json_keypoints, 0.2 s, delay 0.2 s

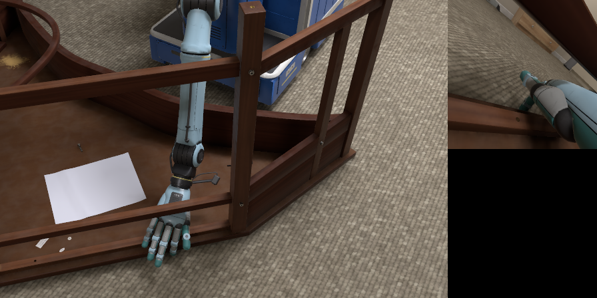R 994 291 8, 22 1 -98, 93 29 21, 1, tips 66 124 88, 25 102 149, 5 183 121, -21 172 116, -47 147 101. Camera 1666 823 1287, -60 -34 -72, -51 86 2
{"arm": {"points": [968.2, 290.6, 125.5, 984.6, 288.5, 6.2, 1003.9, 294.5, 10.5], "thumb": [66.0, 124.1, 88.1], "index": [25.4, 102.3, 149.0], "middle": [5.2, 182.5, 121.2], "ring": [-20.8, 171.9, 116.0], "little": [-47.4, 146.7, 101.1]}}

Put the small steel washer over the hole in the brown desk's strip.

{"arm": {"points": [969.8, 290.5, 124.3, 986.2, 288.5, 5.0, 1005.5, 294.4, 9.4], "thumb": [65.9, 124.1, 88.1], "index": [24.4, 102.4, 149.0], "middle": [5.2, 183.0, 121.3], "ring": [-20.8, 172.0, 116.0], "little": [-47.5, 146.7, 101.2]}}
